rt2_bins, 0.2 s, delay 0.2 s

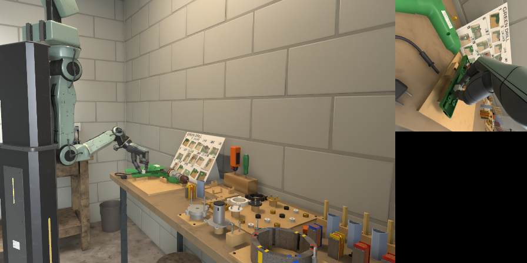R 447 -166 63, -25 -42 -87, 86 -51 0, 3, tips 20 41 148, 21 73 150, 8 54 75, -13 51 67. Base. Camera -816 -1155 431, 89 44 -9, 45 -89 1

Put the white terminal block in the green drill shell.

0 128 129 128 127 128 128 255 128 128 128 128 128 128 128 128 128 128 128 128 128 128 128
